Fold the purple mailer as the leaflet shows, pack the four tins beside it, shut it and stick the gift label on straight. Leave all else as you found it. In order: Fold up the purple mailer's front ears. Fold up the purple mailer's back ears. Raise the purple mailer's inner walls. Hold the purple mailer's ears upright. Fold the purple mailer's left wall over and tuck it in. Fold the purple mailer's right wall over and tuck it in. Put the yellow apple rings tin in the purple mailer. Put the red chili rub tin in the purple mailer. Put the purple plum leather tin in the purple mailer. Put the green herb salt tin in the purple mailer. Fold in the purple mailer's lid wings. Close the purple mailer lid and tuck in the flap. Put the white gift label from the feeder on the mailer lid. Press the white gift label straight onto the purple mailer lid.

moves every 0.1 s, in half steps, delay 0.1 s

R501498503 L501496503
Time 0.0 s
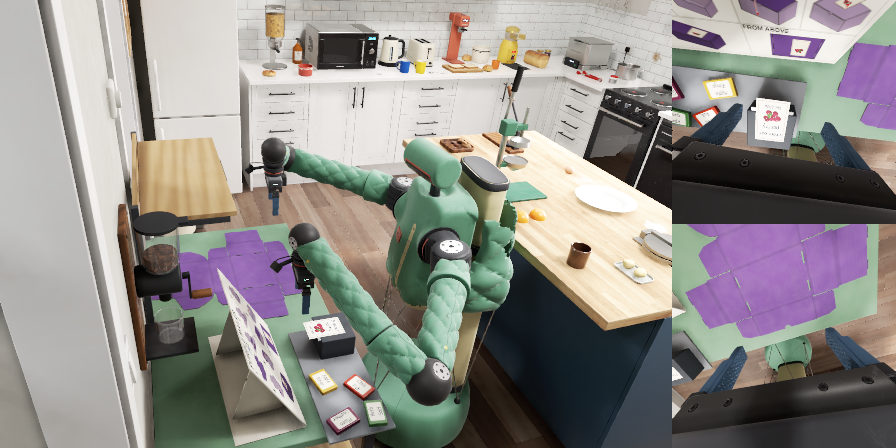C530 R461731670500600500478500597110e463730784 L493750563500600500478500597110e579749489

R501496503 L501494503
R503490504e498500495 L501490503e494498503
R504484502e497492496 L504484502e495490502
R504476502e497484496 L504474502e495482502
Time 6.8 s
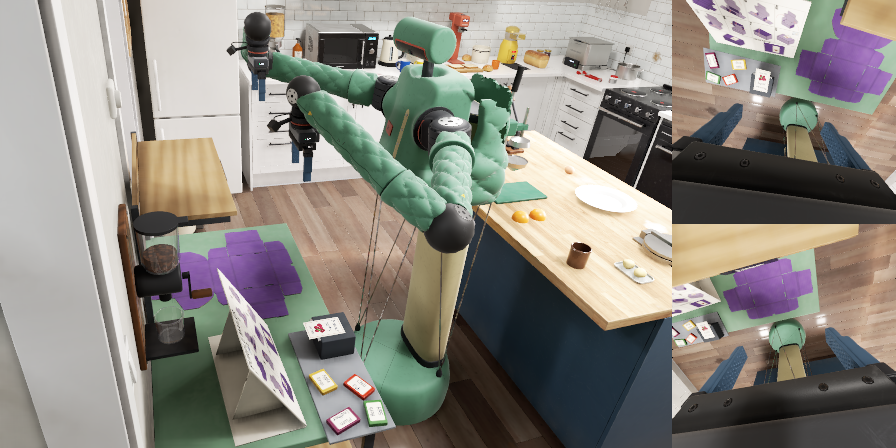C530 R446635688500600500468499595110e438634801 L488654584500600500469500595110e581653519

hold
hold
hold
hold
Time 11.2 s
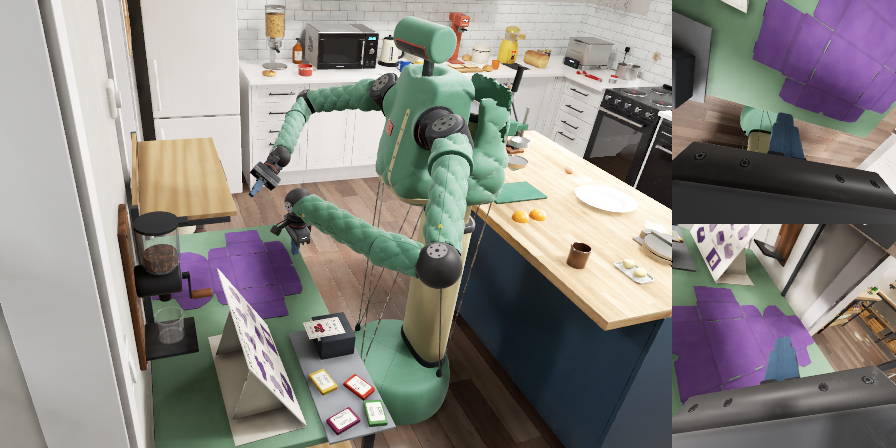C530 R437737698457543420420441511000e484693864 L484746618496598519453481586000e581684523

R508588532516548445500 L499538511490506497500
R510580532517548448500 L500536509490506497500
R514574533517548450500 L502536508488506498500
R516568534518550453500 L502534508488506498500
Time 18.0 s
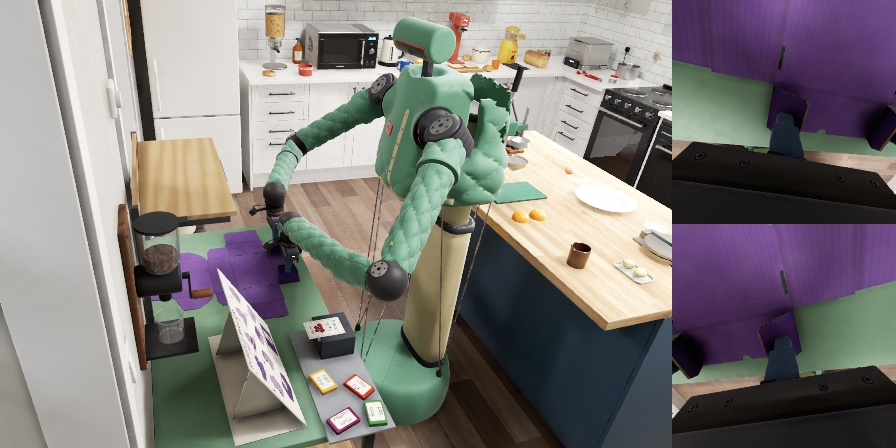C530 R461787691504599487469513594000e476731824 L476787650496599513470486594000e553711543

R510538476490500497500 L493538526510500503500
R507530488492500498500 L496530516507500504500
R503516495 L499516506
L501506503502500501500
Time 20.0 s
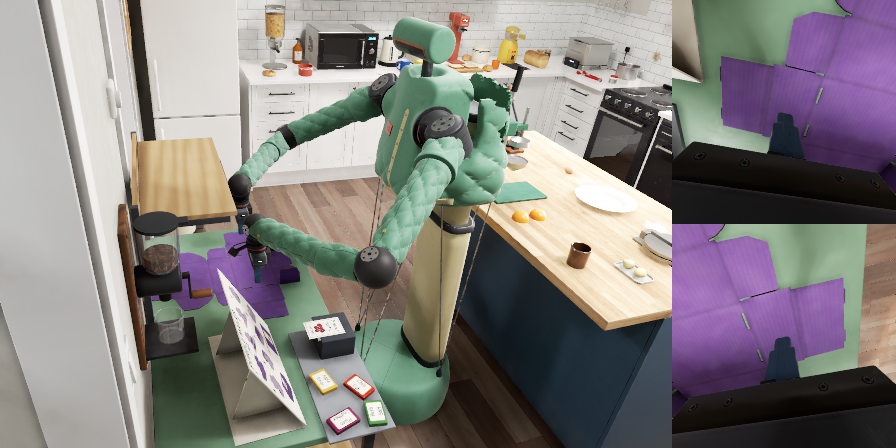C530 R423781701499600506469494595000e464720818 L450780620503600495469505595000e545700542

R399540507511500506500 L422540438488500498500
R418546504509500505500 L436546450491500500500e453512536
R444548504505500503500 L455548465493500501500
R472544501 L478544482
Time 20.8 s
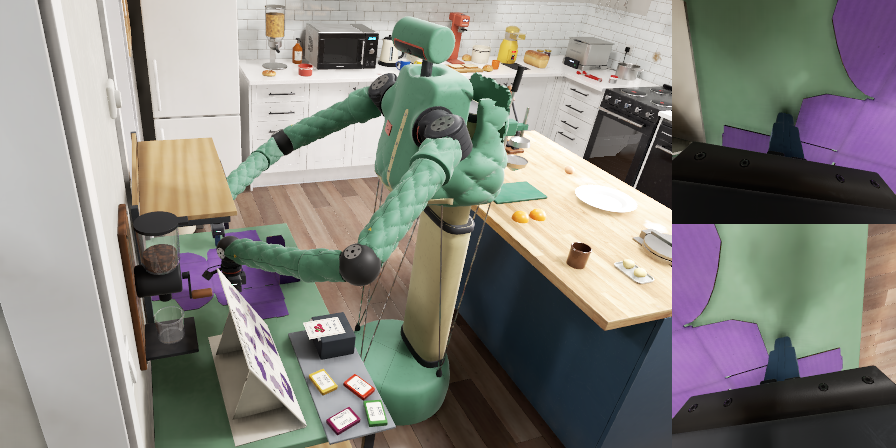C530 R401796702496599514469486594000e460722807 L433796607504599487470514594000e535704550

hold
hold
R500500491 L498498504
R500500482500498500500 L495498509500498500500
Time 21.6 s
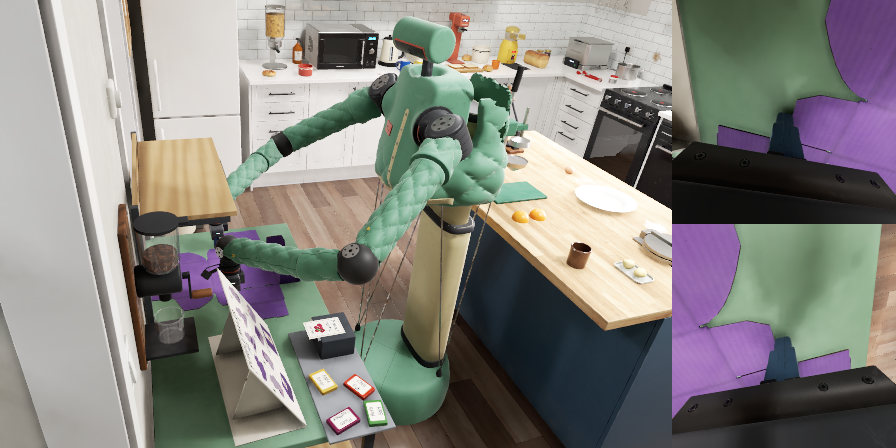C530 R401796698496599513468486594000e460723803 L432796609505599487468514594000e533705552

R504468493 L500468509
R506460489 L500460513
R510462485 L497462519
R510468485 L497470519
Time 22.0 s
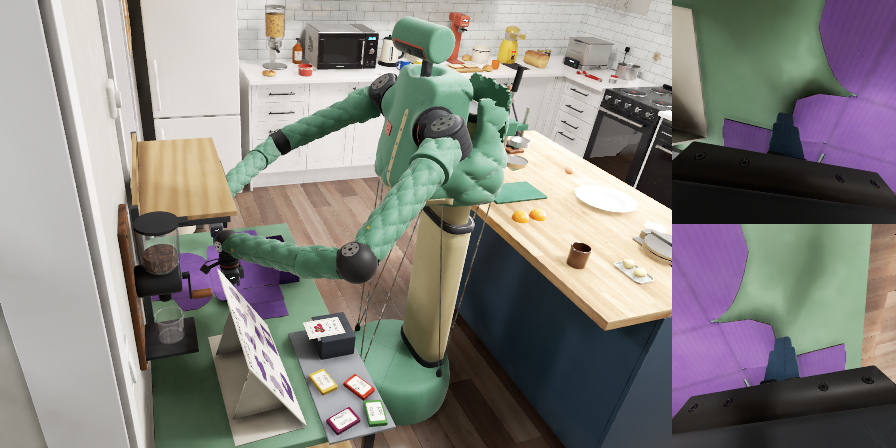C530 R401791696495599513469486594000e458720803 L431791609505599486468515594000e533703551

R506490492 L499492511e483500511
R501512503 L503512499
R497524514496500498500 L507524488504500502500
R494524520493500496500 L509524482508500502500
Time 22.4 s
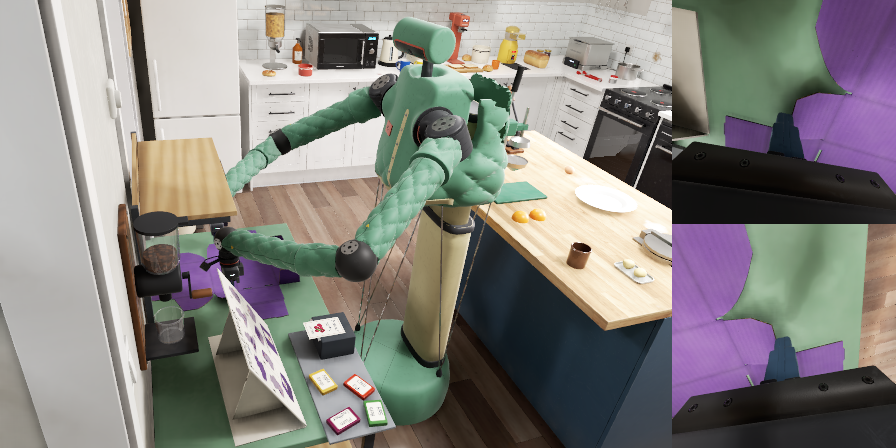C530 R401790696495599513468486594000e458720803 L431790610505599486468515594000e532702551

R497526519488500496500 L508524484513500505500
R501524512484500496500 L506524492517500507500
R505516498484500496500 L503516504515500506500
R506502489487500495500 L498502512513500505500
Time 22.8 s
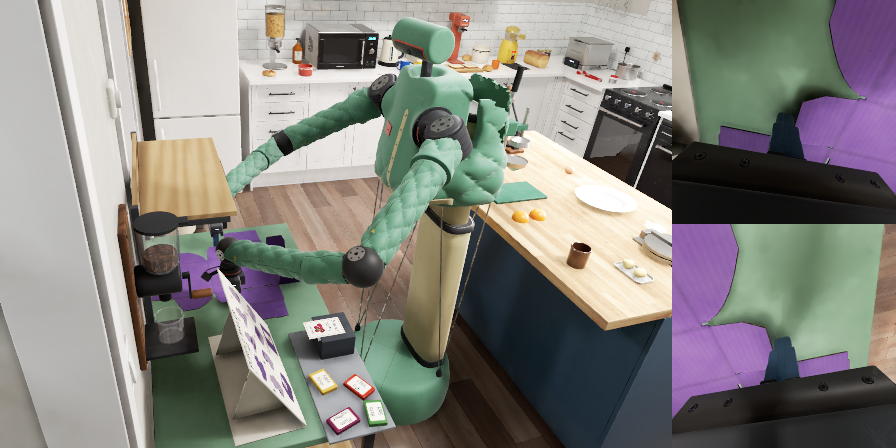C530 R400796699498600505468495595000e461723807 L432796607502600496468505595000e537704549

R506486485 L497486514
R504472488 L498474512
R509456480 L493456521
R514450469e483488473 L491450534e470486514
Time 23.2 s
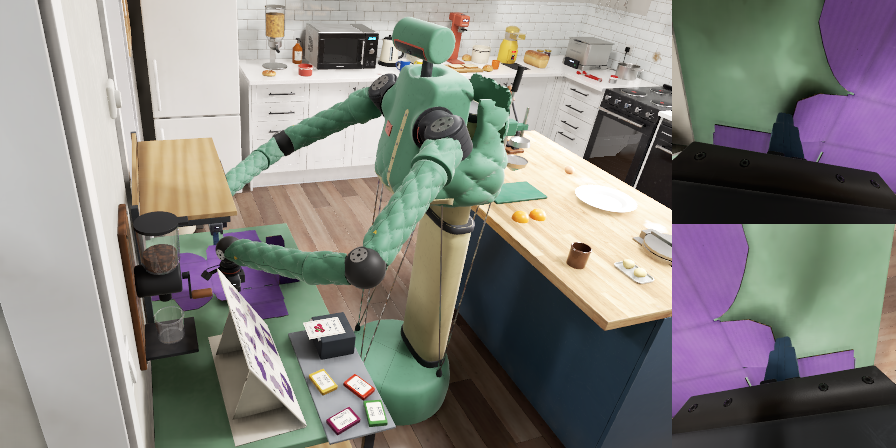C530 R401793696500600501468499595000e461723807 L431793609501600500468500595000e538705548

R518450453497500501500e482492461 L485450549
R523460440e483498450 L481458562502500501500
R526480430492500498500 L478478572508500502500
R526498425487500495500 L476496575515500506500
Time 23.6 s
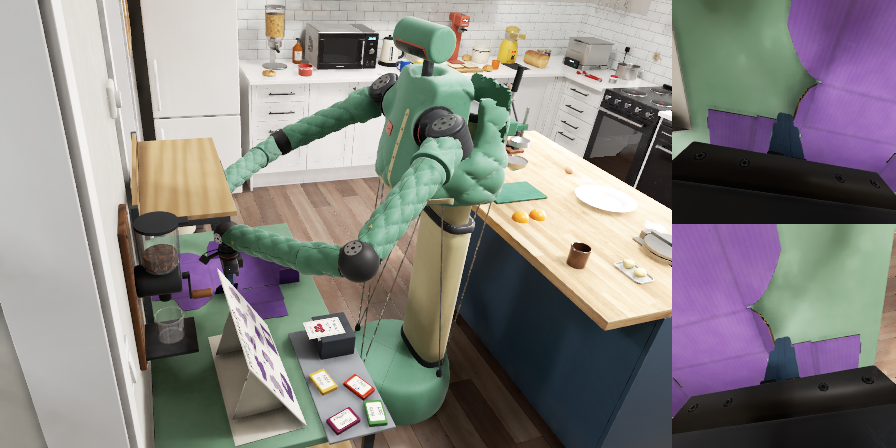C530 R405783687500600500468500595000e458721803 L428783619500600500468500595000e533702550

R525512432481500492500 L478512572519500508500
R525522436479500493500 L483522566520500509500
R521532452482500495500 L488534552517500507500
R517538464486500497500 L491538538513500505500
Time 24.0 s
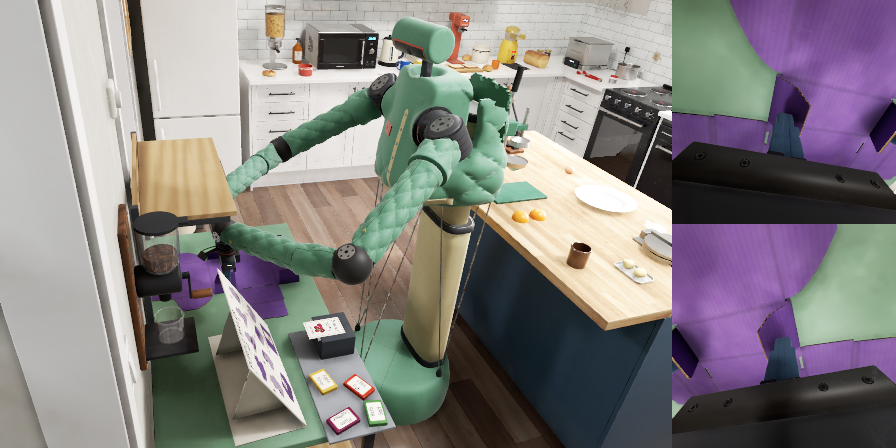C530 R409787673505599487468514594000e460726796 L424787632496599513468486594000e530707556

R510536476490500497500 L493536526510500503500
R508530486492500498500 L496530516508500502500e491520520
R504518493 L500516509
hold
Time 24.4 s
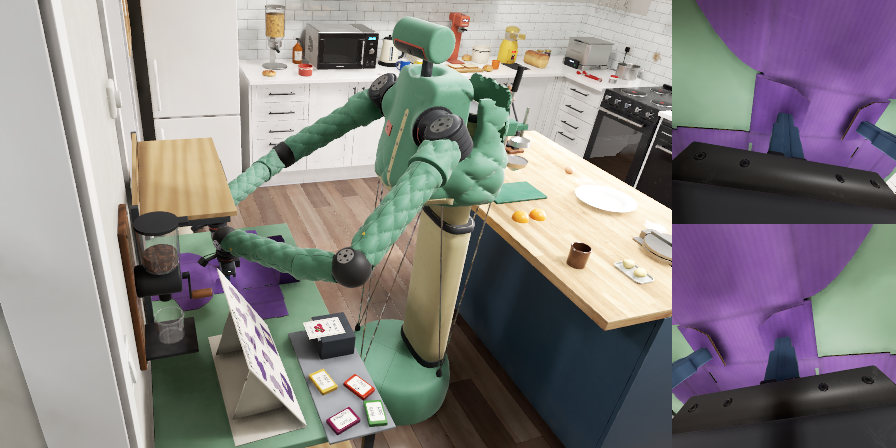C530 R411794669507598481468520593000e463731793 L422794637494598520468480593000e530713559

L502498501
R502500501
R502498501 L501496498
R500484509502500501500 L504482493497500501500
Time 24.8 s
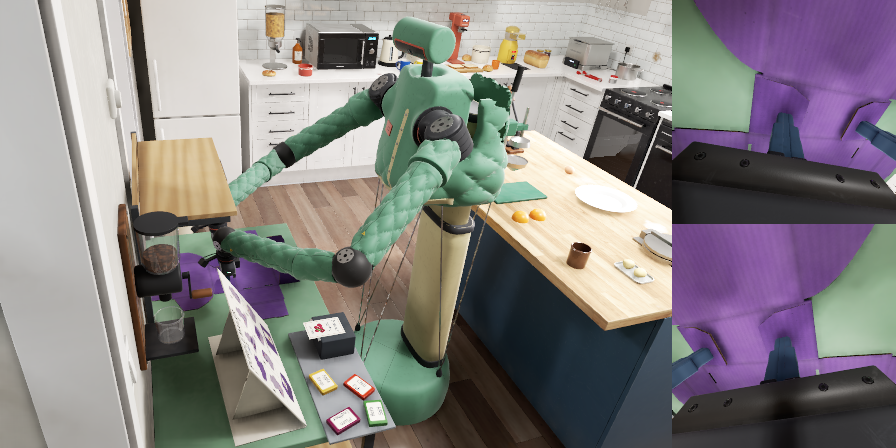C530 R411794669507598481468521593000e463731793 L422795637494598519468480593000e530713559

R496464516505500503500e485480499 L506462485494500499500
R491432529512500504500e474462507 L512434473488500496500
R490412544515500506500 L521414461485500494500
R496418568516500504500 L538418445485500494500
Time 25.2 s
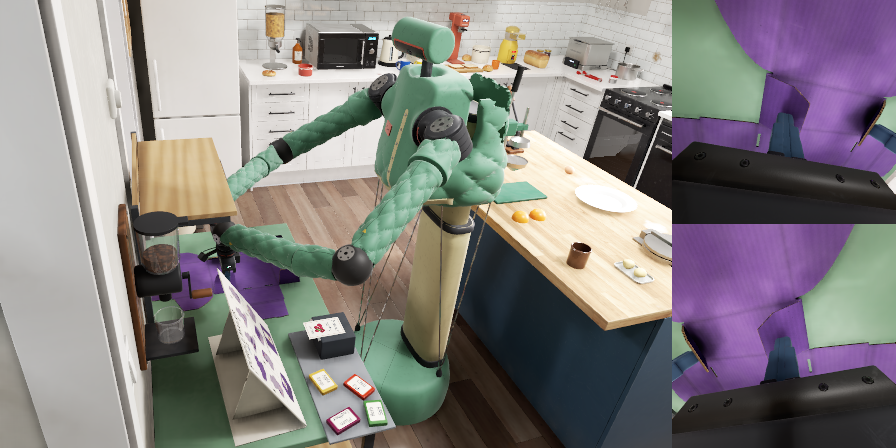C530 R409786673505599486468515594000e461728795 L424786633496599514468485594000e530709557

R508442588516500504500 L557442435485500494500
R517470604513500505500 L575470427487500495500e546470452
R521490609512500504500 L584490427488500496500e555476452
R522506611511500501500 L585504425489500494500e562484456
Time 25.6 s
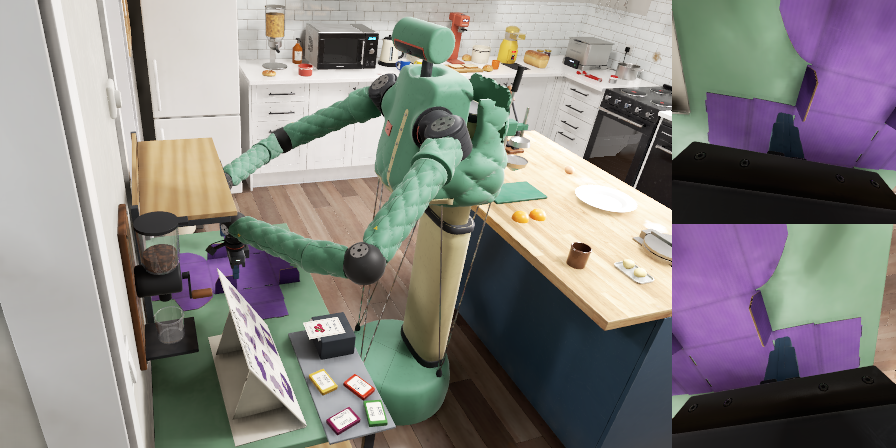C530 R411776691501600495468505595000e460720808 L436776620498600504468495595000e537700547

R520514615512500502500 L587514422489500494500e565488460
R521526611513500505500 L582526423487500495500e559490466
R519534610513500505500 L582536423487500495500
R516538606513500505500 L576538425487500495500
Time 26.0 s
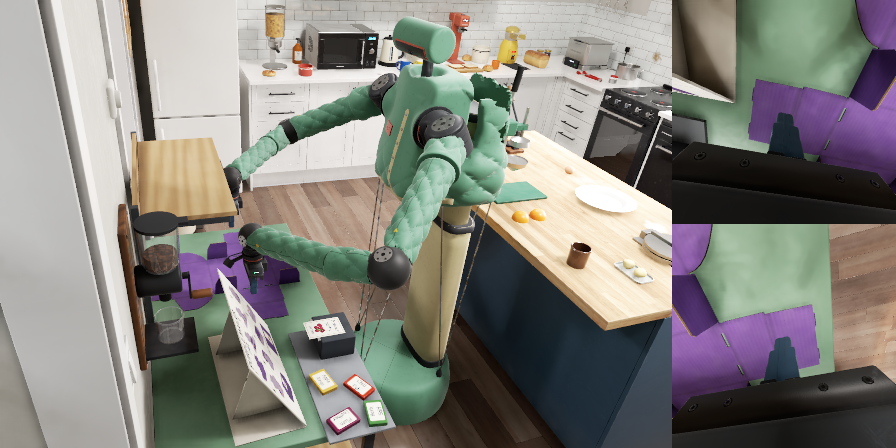C530 R415780714498600504468495595000e466716826 L453780604501600496468505595000e552696537

R513542600514500503500 L572542429487500495500
R512548576510500503500e518494530 L554548445488500496500
R508552549506500501500 L535552464
R504550527 L518548483496500498500
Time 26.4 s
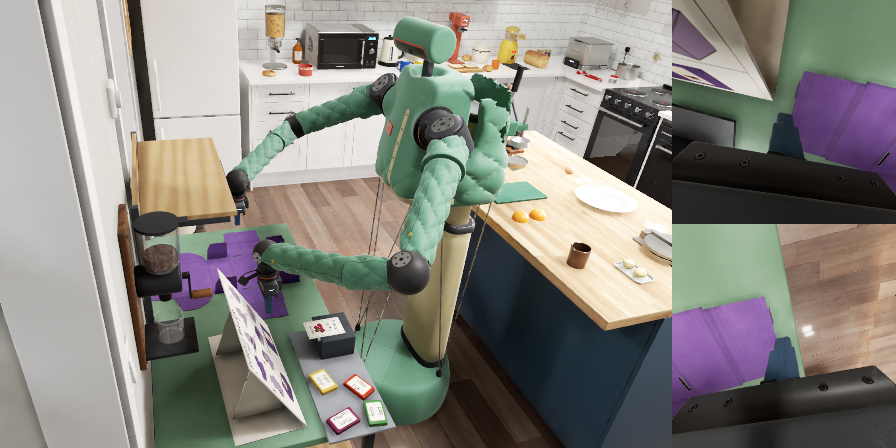C530 R417789732496599512468487594000e472714838 L466789591504599488468513594000e564696532

R502540508502500501500 L507538495
R502520501 L501520503
hold
R502498501
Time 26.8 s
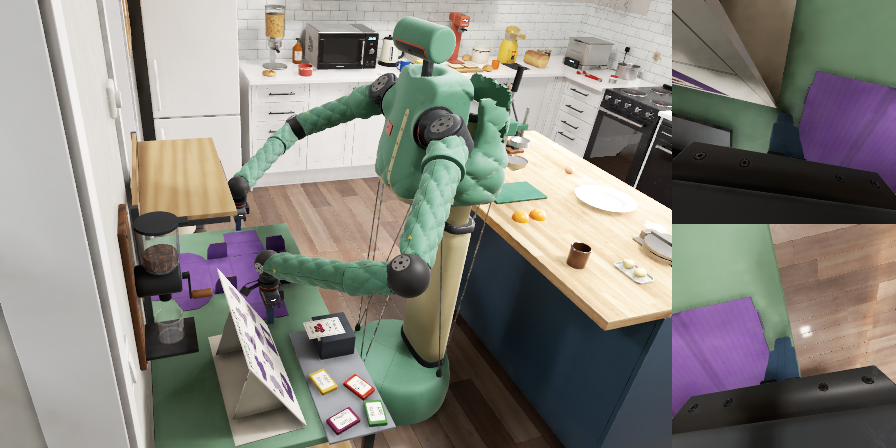C530 R417796734496599513468486594000e474716839 L467797589505599487468514594000e565699533

hold
R503498499
R506500494 L498496508
R509500487 L495498513e477502508
R512500482 L495498518
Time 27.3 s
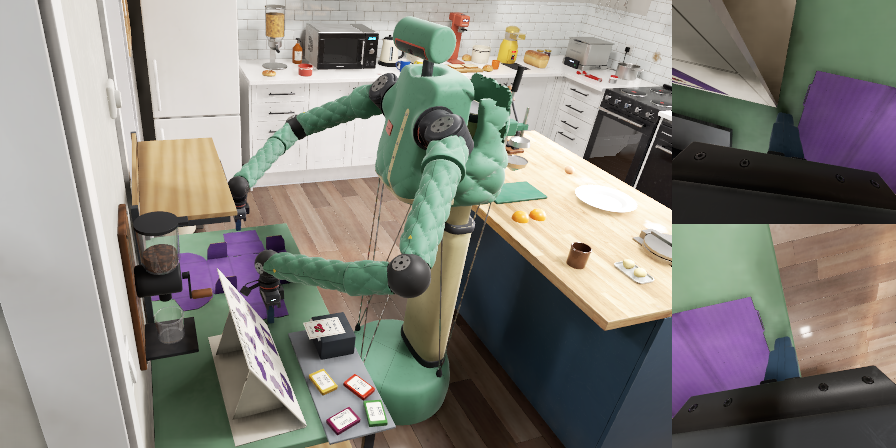C530 R417796734495599513468486594000e474716838 L467796590505599487468514594000e565699533

R511498483 L496496516
R509492487501500498500 L498488512
R506482494503502499500 L499480506497500501500
R504472493505502503500 L501472507494500499500
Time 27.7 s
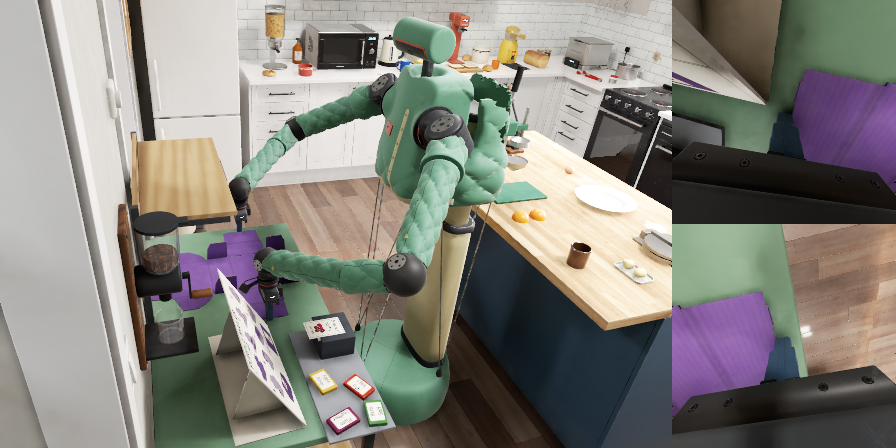C530 R419796731496599514468485594000e473717836 L466796593505599486468514594000e562699534

R505466491507500504500 L502468510492500498500
R507462488510498503500 L499464515490500497500
R508458481510500503500 L496462520490502497500
R509458475511500506500 L493458526488502496500
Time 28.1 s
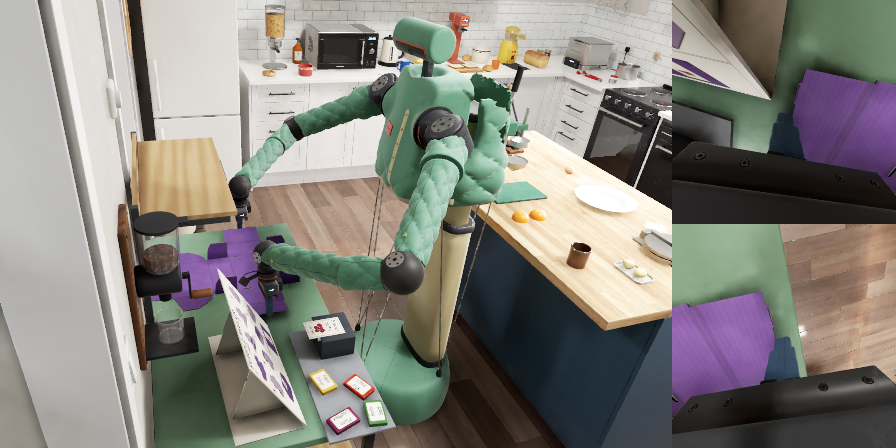C530 R419791730494598520469479593000e471716835 L465790593507598480468521593000e560697534

R510460473511500506500 L491460529488500496500
R509464471512500504500 L492464532488500496500
R509474475508500502500 L492474528492500498500
R504494488498500499500e490498485 L498496512502500501500
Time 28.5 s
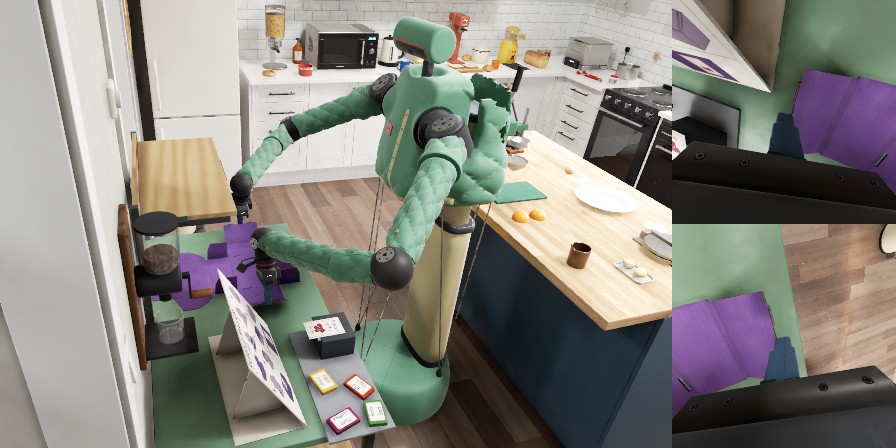C530 R421783726491595529470469590000e467715829 L464782597510595471469531590000e553696536

R499512506488500498500 L503516495511500506500
R494532520480500496500 L509534480520500509500e534506487
R493542526474500493500 L510544476525502509500e545506483
R493538526475500491500 L510540476525502509500
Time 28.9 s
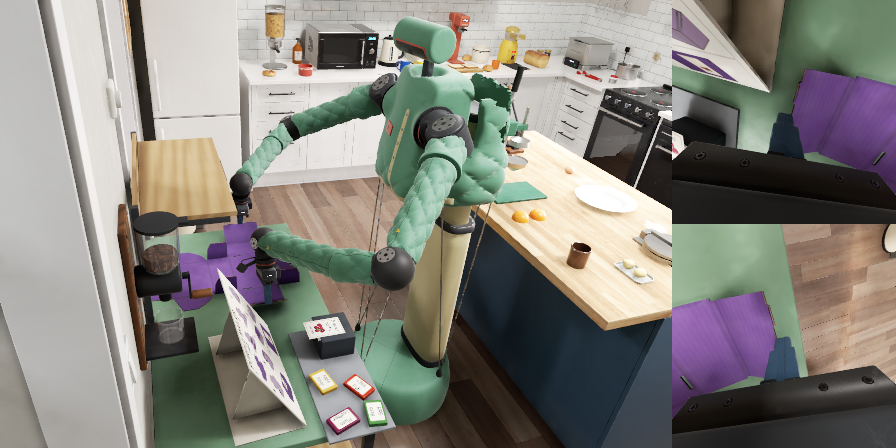C530 R420784727492597525469474591000e468714831 L464784596508597475469526591000e556696535

R493526526479500493520 L511526479523500508520
R496498516479500493500 L508500486521500507500
R501474503477500492540 L503474499522500509540
R506470485479500493540 L497470519520500509537
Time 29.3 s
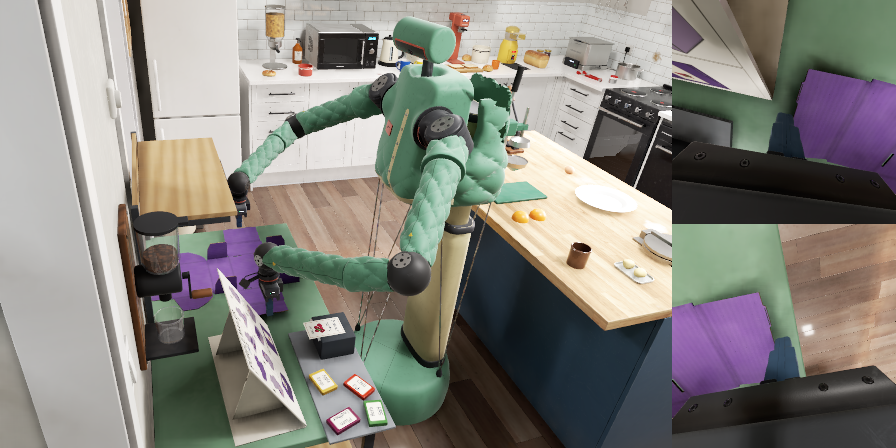C530 R419790731497600509468490594000e473714840 L466790592503600491468509594008e566696531

R512484473482500495540 L493482530518500505540
R515500463486500497530 L488500539514500503500
R513514462488500496514 L488514539512500504508
R509534471492500498500 L491534529507500504500
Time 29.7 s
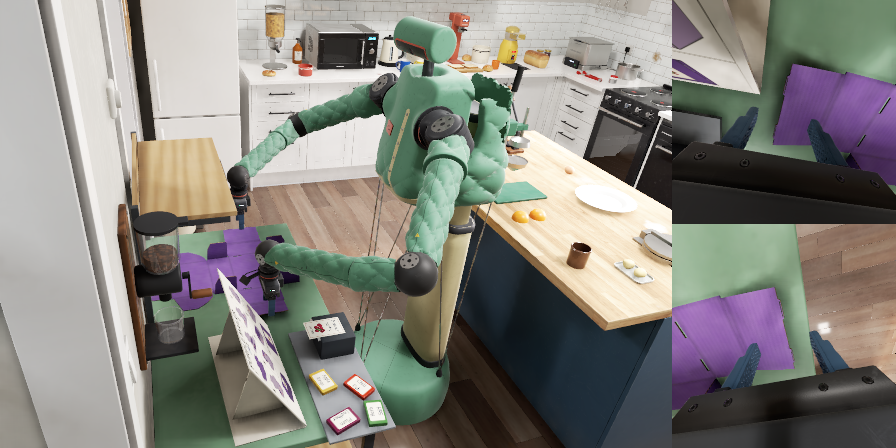C530 R421787726501600496468504595070e475714841 L464786597499600504468496595070e568696531

R508546481495500497500 L496548520505500503500e480526517
R509538482 L497538519
R510516481497500501496 L495512522502500501496
R508490484499500502500 L497490519
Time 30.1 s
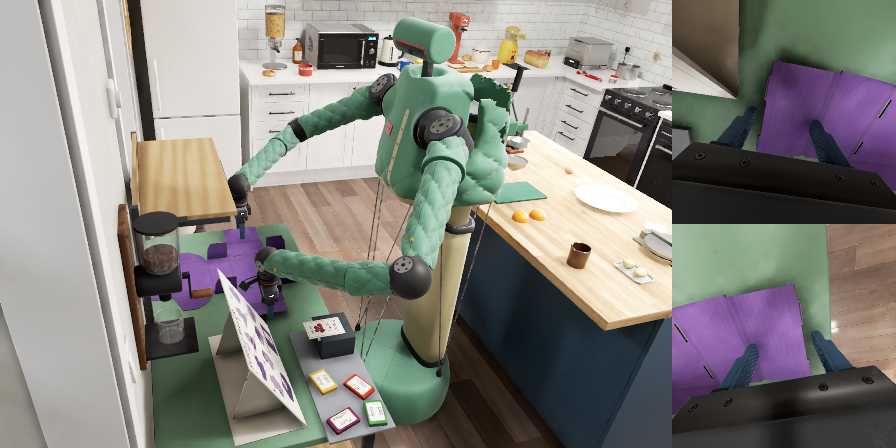C530 R422795721504600492468509594075e476719838 L462794602497600508468491594075e566701533

R506472492500500500479 L500474509500500500478
R504456493 L499458506
R509454478494500499473 L495452522505502503474
R511454472487500495500e490494493 L492452528513500505500
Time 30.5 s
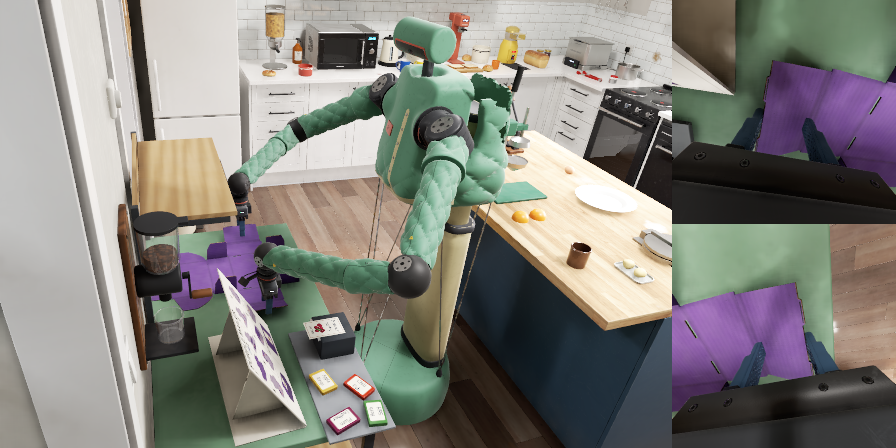C530 R423790720503600493468508594055e475718837 L462790604497600508468492594054e565699533

R514458465480500494487 L490458536520500506488
R512468468482500495500 L492468532517500507500
R510480476488500496500 L496480525512500504500
R508490486 L499490515
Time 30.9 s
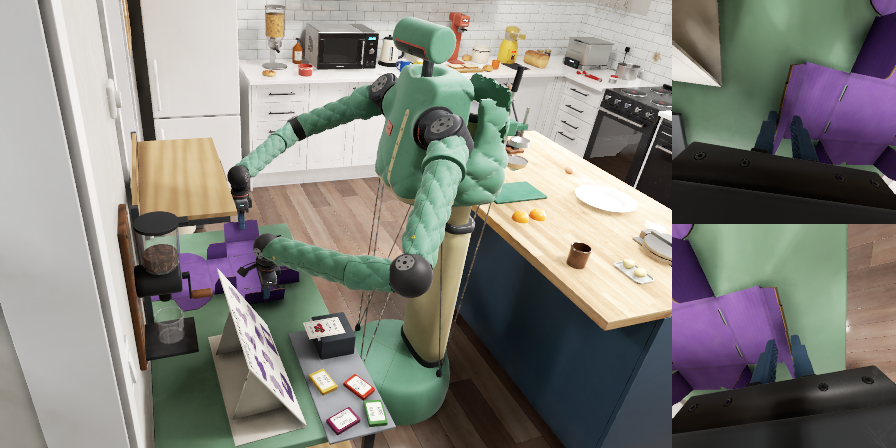C530 R424782714506598483468518593020e474717838 L460782609494598517469482593020e566698532

hold
hold
R502498501498500499480 L502500501500500500479
hold
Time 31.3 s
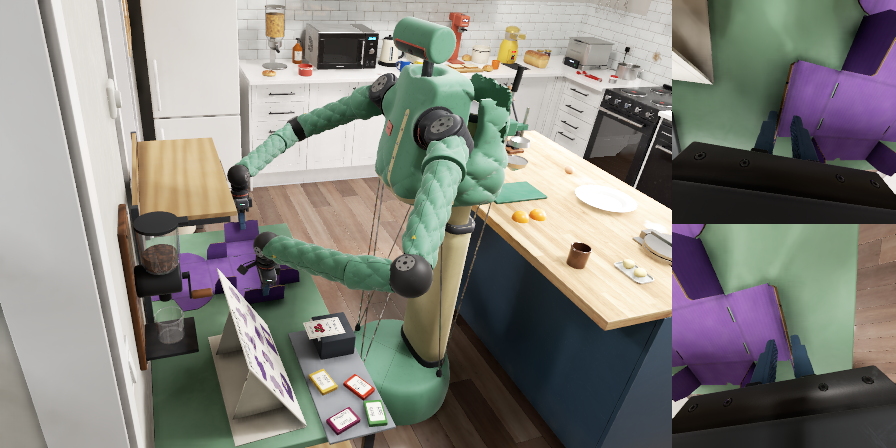C530 R425781712507598481469520593020e474718838 L459781611493598520469479593020e566699532

hold
hold
hold
hold
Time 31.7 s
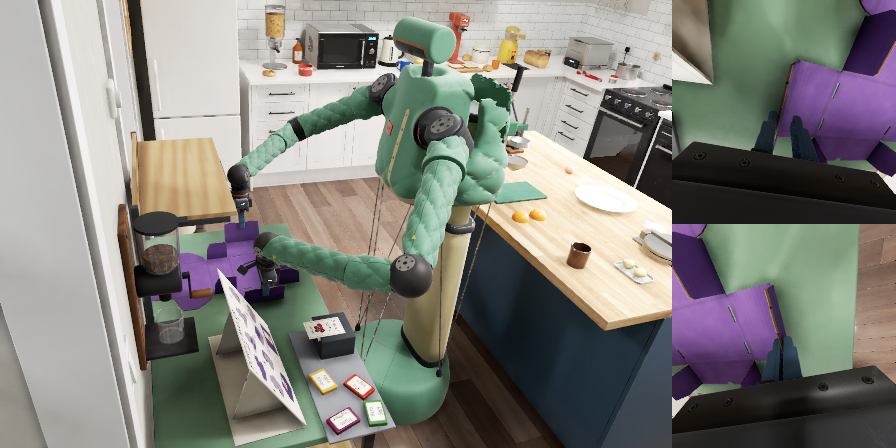C530 R425781712507598480469521593002e474718838 L459781611493598520469479593020e566699532

hold
L502498501
hold
hold
R505486496505500503500 L502486505496500500500
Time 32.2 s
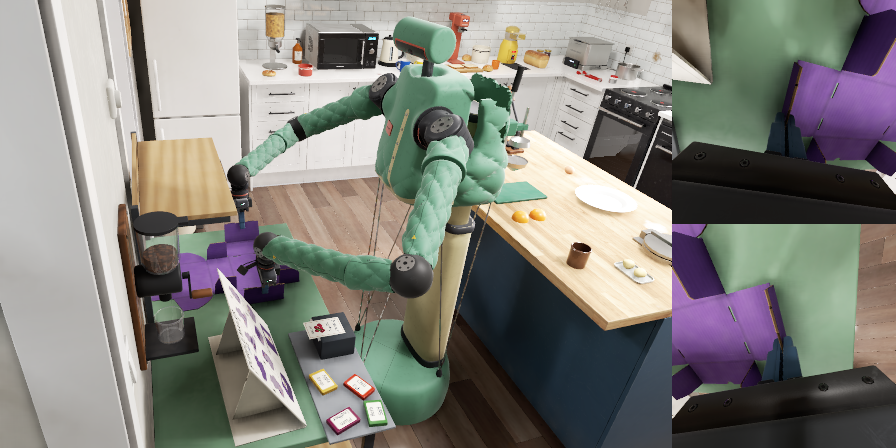C530 R425781712507598480469522592002e475718838 L459781611493598520469479593002e566699532

R506474489510500503500 L499472511492500498500
R508460481515500506500 L494460520486500497500
R509454475517500507500 L492454528482500495500
R512452468520500506500 L491452534479500493500e431486522
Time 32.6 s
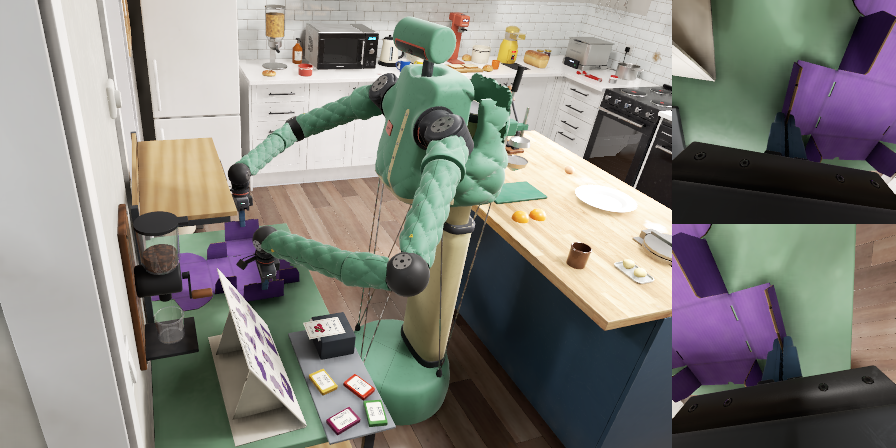C530 R426777711505599486468514594002e472717835 L459777613495599514468485594002e563698533

R513456464521500507500 L488456539479500493500
R515458458523500508500 L486458543479502493500
R516464457521500507500 L488464544479502493500
R519466451519500508500 L488466548480500494500
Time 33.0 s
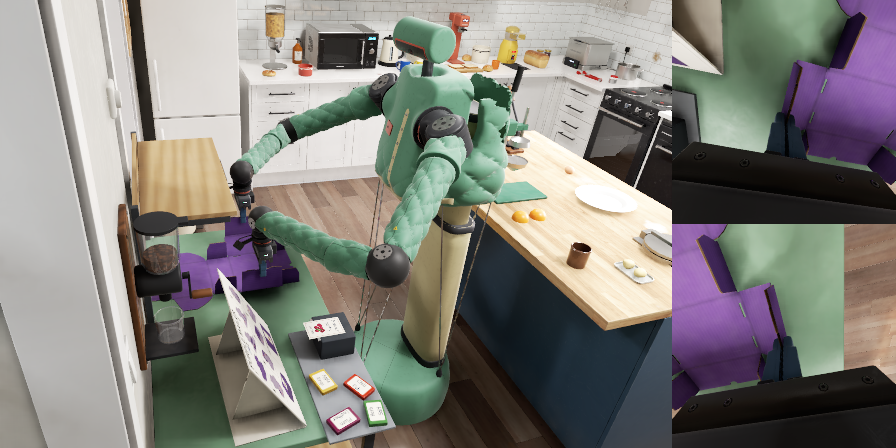C530 R428769705499600504468496595002e464715824 L457768619501600497468503595002e550694537

R519470451517500507500e462496423 L488472548482500495500
R516476457513500505500e460480434 L488478544486502497500
R512484468508500502500e465470452 L491486534490502497500
R508492481504500502500e477478470 L495492522494500499500
